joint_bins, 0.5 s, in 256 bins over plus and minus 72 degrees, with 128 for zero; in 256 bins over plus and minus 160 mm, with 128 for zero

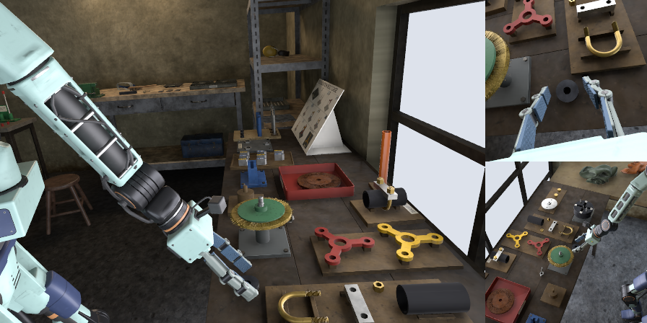R joints 72 54 36 124 13 -23 125, 485 -281 27, 58 -16 -80, -26 -96 0, 72. Torso joints 389. Base. Camera 304 -790 471, 34 88 -34, 92 -38 -7

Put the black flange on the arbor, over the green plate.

127 127 127 128 129 128 128 57 128 128 128 128
